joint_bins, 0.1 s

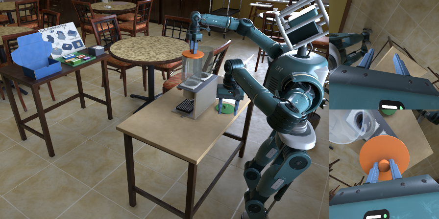R joints 118 36 -112 55 -69 99 -23, 574 -332 444, 1 0 -100, -63 77 -1, 30. L joints 117 71 -94 127 -70 102 -31, 330 279 392, 0 0 -100, 100 4 0, 55. Torso joints 464. Base. Camera 362 1337 1009, 20 -84 -51, -97 -23 1

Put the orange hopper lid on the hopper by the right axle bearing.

127 129 128 130 128 127 129 1 128 128 128 128 128 128 128 126 128 128 128 128
